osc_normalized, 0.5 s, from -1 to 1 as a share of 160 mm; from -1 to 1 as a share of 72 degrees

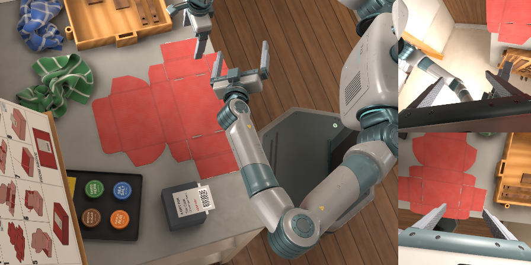R 639 -61 205, 0 0 -100, 40 -92 0, 112. L 492 16 302, -7 -95 -30, 86 10 -50, 128. Base. Camera 672 849 1616, -6 -39 -92, -99 -11 11

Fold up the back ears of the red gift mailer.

[0.000, 0.000, 0.000, 0.000, 0.000, 0.000, -0.75, -0.117, 0.344, -0.436, 0.264, -0.421, -0.414, -1.00, 0.000, 0.000, 0.000]
